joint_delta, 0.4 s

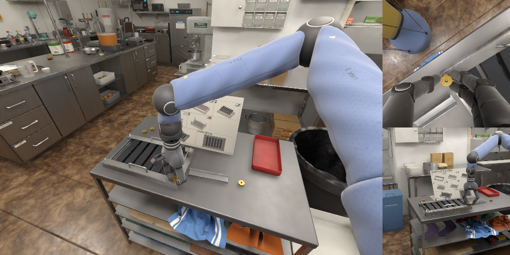R joints 108 23 -110 123 -70 8 163, 591 -18 62, -1 0 -100, 91 42 -1, 20, tips 0 -25 176, 15 17 178, -15 18 178. Torso joints 653. Head -9 35. Camera 144 -17 635, 80 -12 -58, -15 -99 0

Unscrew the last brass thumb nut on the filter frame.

R518494480502519507133483t500506498i500495498m500494498 T499
